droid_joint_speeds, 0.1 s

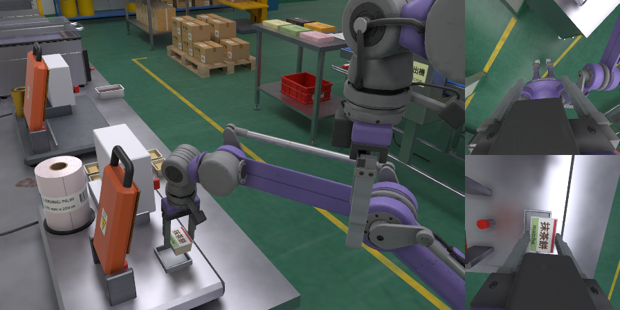R joints 9 47 80 -6 73 38, 673 -313 974, 15 -15 -98, -71 -71 0, 51. L joints -36 8 33 -4 84 37, 287 -13 1333, 0 0 -100, 0 -100 0, 80. Torso joints 290. Camera 312 458 1653, 25 -85 -47, -96 -28 0

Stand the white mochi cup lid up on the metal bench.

[0.13, -0.69, 0.55, 0.04, -0.01, -0.13, 0.39, 0.01, 0.01, 0.00, 0.00, 0.00, -0.01, 0.00, 0.000]
